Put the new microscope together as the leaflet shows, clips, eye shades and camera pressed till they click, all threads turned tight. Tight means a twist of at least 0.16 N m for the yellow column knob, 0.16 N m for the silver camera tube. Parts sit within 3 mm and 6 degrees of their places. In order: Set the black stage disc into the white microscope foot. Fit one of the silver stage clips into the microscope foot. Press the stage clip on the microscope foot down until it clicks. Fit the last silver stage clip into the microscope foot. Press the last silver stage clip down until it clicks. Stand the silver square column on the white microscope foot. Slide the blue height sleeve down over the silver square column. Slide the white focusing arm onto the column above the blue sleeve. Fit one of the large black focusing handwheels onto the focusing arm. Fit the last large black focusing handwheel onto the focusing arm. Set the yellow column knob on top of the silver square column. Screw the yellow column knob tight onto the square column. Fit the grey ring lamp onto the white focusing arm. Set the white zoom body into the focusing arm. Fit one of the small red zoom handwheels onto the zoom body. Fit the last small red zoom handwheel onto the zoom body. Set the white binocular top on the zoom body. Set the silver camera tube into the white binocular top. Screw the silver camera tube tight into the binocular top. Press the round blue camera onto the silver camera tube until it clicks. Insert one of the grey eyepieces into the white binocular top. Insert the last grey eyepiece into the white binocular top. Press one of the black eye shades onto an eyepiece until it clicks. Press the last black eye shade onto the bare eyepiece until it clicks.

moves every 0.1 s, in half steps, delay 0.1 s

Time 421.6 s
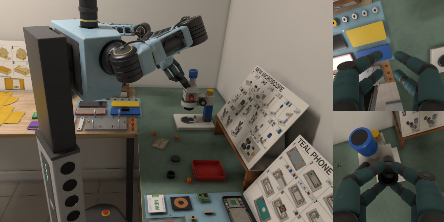C527 R525612563567574509493518402007t520489629i519512630m481510629r481488630e529547498 L477625608500600500599500486018t518517631i519483631m481483631r481517631e403576621

Rt500492501i500508500m500508501r500493500
Rt499490502i500510501m500510502r500491501
R499500496t499491501i500511501m500512502r500490501
R499498496t499497501i500507501r500496501
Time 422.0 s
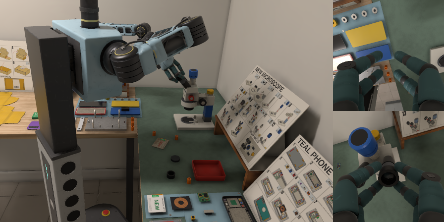C527 R525613564567574509493518402022t519480631i519519631m481518630r481481631e529547499 L478625609500600500599500486018t518517631i519483631m481483631r481517631e402576621

R489488494i500502500m500503500 L502504487t500509500i500491500m500491500r500508500
R473472493i500499500 L509512469501498499500
R468460481499500501500m500498500 L517526444500496500500
R476456462500500506500 L525538422500492500500r500504500e547516496
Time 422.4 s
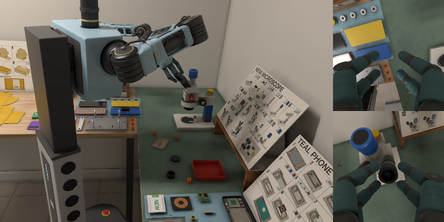C527 R523610563567574509493518402028t519479631i519523631m481523630r481478631e528546499 L478626606500600500599500487032t518524631i519476631m481476631r481523631e403577621

R501466432498500516500 L532548401500488500500m500499500
R532484401496500530500 L539556386500484500500
R559506377494500545500 L544560373500482500500
R576526363492500558500 L545564366500480500500
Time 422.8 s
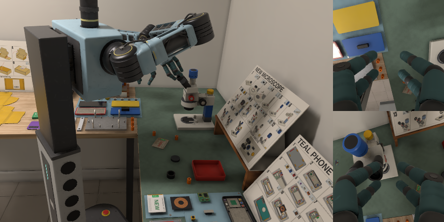C527 R524606553560580508492516402027t519479631i519522631m481521631r481478631e533543491 L484634592500600500600500494036t518526631i519474631m481474631r481526631e412580620

R583544359491500565500 L545564366500480497500
R586558362491500568500 L542566366499480499500
R583564371491502565500 L539562372499482499500
R577566382492502558500 L536558383499484499500
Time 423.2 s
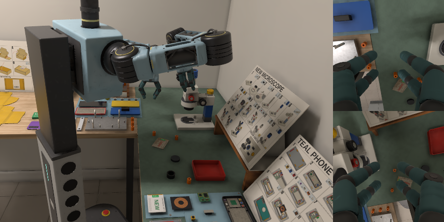C527 R537613531529596504488508401027t519479631i519522631m481521631r481478631e543550460 L492644571499600501600501505036t518526631i519474631m481474631r481526631e427588615

R567562397495502547500 L532550398499488499500
R554554416495500535500 L525542417500490497500
R539538440497500523500 L517530441
R522520465 L509516466
